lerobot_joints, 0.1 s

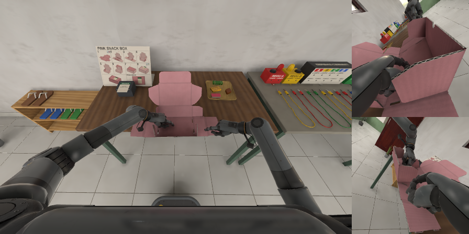R joints -5 33 0 107 82 -69 -61, 481 -233 818, 15 30 -94, 41 85 34, 0, tips 35 77 95, 30 110 121, 6 40 65, -13 37 60. L joints 32 42 -48 91 84 -45 -45, 556 81 780, 5 -17 -98, -29 94 -18, 0, tips 35 -77 95, 30 -110 121, 6 -40 65, -13 -38 59. Torso joints 677. Base. Head 0 52. Camera 121 0 1425, 63 0 -78, 0 -100 0
{"right_j1.pos": -4.6, "right_j2.pos": 33.2, "right_j3.pos": -0.3, "right_j4.pos": 107.1, "right_j5.pos": 81.9, "right_j6.pos": -68.6, "right_j7.pos": -61.3, "right_grip.pos": 0, "right_thumb_x.pos": 35.2, "right_thumb_y.pos": 77.4, "right_thumb_z.pos": 94.6, "right_index_x.pos": 29.5, "right_index_y.pos": 110.2, "right_index_z.pos": 121.0, "right_middle_x.pos": 5.6, "right_middle_y.pos": 40.2, "right_middle_z.pos": 65.0, "right_ring_x.pos": -13.0, "right_ring_y.pos": 37.3, "right_ring_z.pos": 59.9, "left_j1.pos": 31.6, "left_j2.pos": 42.5, "left_j3.pos": -48.3, "left_j4.pos": 90.5, "left_j5.pos": 83.7, "left_j6.pos": -44.7, "left_j7.pos": -45.0, "left_grip.pos": 0, "left_thumb_x.pos": 35.2, "left_thumb_y.pos": -77.5, "left_thumb_z.pos": 94.7, "left_index_x.pos": 29.5, "left_index_y.pos": -109.9, "left_index_z.pos": 120.8, "left_middle_x.pos": 5.6, "left_middle_y.pos": -40.1, "left_middle_z.pos": 64.8, "left_ring_x.pos": -13.0, "left_ring_y.pos": -37.6, "left_ring_z.pos": 58.9, "t1.pos": 676.5, "forward.pos": 0.0, "left.pos": 0.0, "turn_left.pos": 0.0, "pan.pos": 0.0, "tilt.pos": 51.5}

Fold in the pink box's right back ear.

{"right_j1.pos": 4.9, "right_j2.pos": 34.2, "right_j3.pos": -3.6, "right_j4.pos": 98.6, "right_j5.pos": 80.1, "right_j6.pos": -70.1, "right_j7.pos": -60.2, "right_grip.pos": 0, "right_thumb_x.pos": 35.2, "right_thumb_y.pos": 77.3, "right_thumb_z.pos": 94.6, "right_index_x.pos": 29.8, "right_index_y.pos": 110.2, "right_index_z.pos": 121.0, "right_middle_x.pos": 5.6, "right_middle_y.pos": 40.1, "right_middle_z.pos": 65.8, "right_ring_x.pos": -13.1, "right_ring_y.pos": 37.2, "right_ring_z.pos": 59.8, "left_j1.pos": 32.9, "left_j2.pos": 41.3, "left_j3.pos": -51.2, "left_j4.pos": 88.5, "left_j5.pos": 79.7, "left_j6.pos": -45.4, "left_j7.pos": -41.9, "left_grip.pos": 0, "left_thumb_x.pos": 35.1, "left_thumb_y.pos": -77.5, "left_thumb_z.pos": 94.6, "left_index_x.pos": 27.6, "left_index_y.pos": -95.8, "left_index_z.pos": 124.6, "left_middle_x.pos": 5.6, "left_middle_y.pos": -40.1, "left_middle_z.pos": 64.7, "left_ring_x.pos": -12.8, "left_ring_y.pos": -37.7, "left_ring_z.pos": 58.9, "t1.pos": 675.6, "forward.pos": 0.0, "left.pos": 0.0, "turn_left.pos": 0.0, "pan.pos": 0.0, "tilt.pos": 51.5}
